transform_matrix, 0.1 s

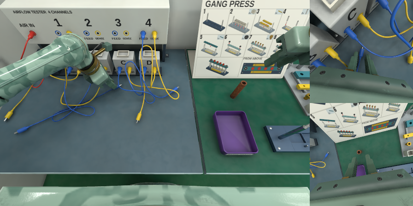R 466 -340 212, 35 0 -94, 0 -100 0, 26. L 527 174 38, 17 -29 -94, -84 -54 1, 22. Base. Head 0 59. Camera 154 0 508, 51 0 -86, 0 -100 0
right matrix: 0.935 0.000 0.353 0.466 -0.001 -1.000 0.003 -0.340 0.353 -0.003 -0.935 0.212; gripper: 0.026
left matrix: 0.509 -0.843 0.174 0.527 -0.793 -0.538 -0.286 0.174 0.335 0.007 -0.942 0.038; gripper: 0.022
base: 0.000 0.000 0.000
head: 0.002 1.030

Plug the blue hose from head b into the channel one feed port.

left matrix: 0.510 -0.842 0.175 0.527 -0.793 -0.539 -0.285 0.174 0.335 0.007 -0.942 0.034
